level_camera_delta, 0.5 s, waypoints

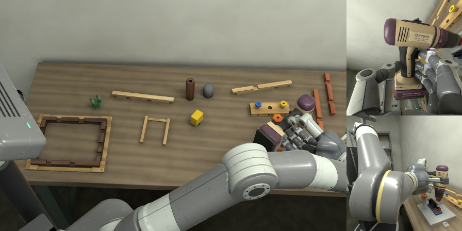R 334 1044 695, -62 16 77, 14 99 -9, 32, tips 0 -18 167, 30 44 182, 0 38 176, -30 40 178. Base. Camera 1282, -1 82 57, 100 1 0

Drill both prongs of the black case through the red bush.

R500480497503500500485t500518490i500483497m500489498r500488498 B500500500
